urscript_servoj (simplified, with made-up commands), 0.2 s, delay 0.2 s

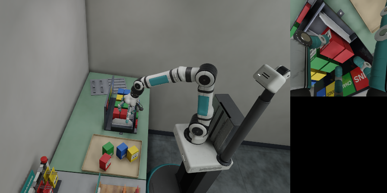R joints 33 5 121 9 38 -18, 485 -245 199, 28 -6 -96, 89 -36 29, 70, tips 0 -43 147, 109 -35 133, 25 35 146, -25 34 147, -112 -37 129. Torso joints 683. Base. Camera 654 774 1228, -21 -73 -65, -98 16 13
servoj([0.5743, 0.0921, 2.1109, 0.1627, 0.6679, -0.3072])
rq_move(143)
set_thumb([0.000, -0.043, 0.147])
set_index([0.109, -0.035, 0.133])
set_middle([0.025, 0.035, 0.146])
set_ring([-0.025, 0.034, 0.147])
set_little([-0.112, -0.037, 0.129])
set_torso([0.683])
set_base([0.000, 0.000, 0.0000])

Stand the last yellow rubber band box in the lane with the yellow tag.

servoj([0.4105, -0.0023, 2.1794, 0.0646, 0.7529, 0.4926])
rq_move(141)
set_thumb([0.000, -0.044, 0.147])
set_index([0.112, -0.036, 0.129])
set_middle([0.026, 0.035, 0.146])
set_base([0.000, 0.000, -0.0001])
